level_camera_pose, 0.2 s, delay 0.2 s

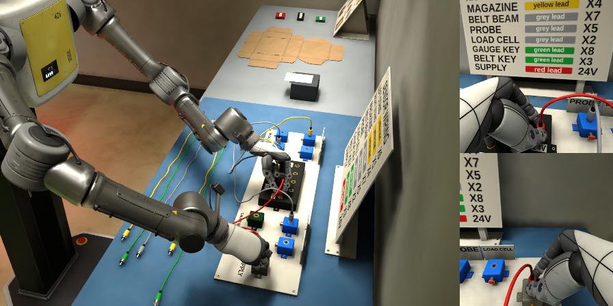R 78 862 810, 31 86 42, 82 -2 -57, 0, tips 17 40 135, 17 62 136, 7 49 68, -11 47 60. L 148 862 1064, 15 84 -53, -98 5 -18, 0, tips 17 -40 134, 18 -62 136, 7 -48 68, -11 -47 60. Base. Camera 926, 0 57 82, 100 -1 0
R520715453531586542582498443000t500500500i500500500m500500500r500500500 L537715516515584447402505482000t500500500i500500500m500500500r500500500 B500500500

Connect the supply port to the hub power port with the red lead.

R520716453530586542582499443000t503525490i505474488m500500501 L537716516514584447402505481000t503475490i504527489
